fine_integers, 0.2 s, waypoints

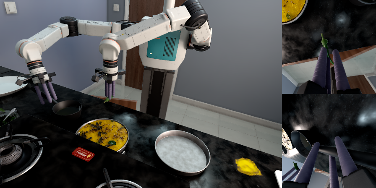R 614 -496 37, 23 41 -88, 30 -89 -34, 50. L 544 -218 75, 0 0 -100, -26 -96 0, 20. Camera 1270 8 518, -87 -9 -49, -15 98 10
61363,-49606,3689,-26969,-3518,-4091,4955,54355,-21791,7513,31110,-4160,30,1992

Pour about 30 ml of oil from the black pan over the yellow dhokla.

61647,-49149,3622,-27157,-4270,-5823,4955,54388,-21806,7529,31191,-4167,-58,1720
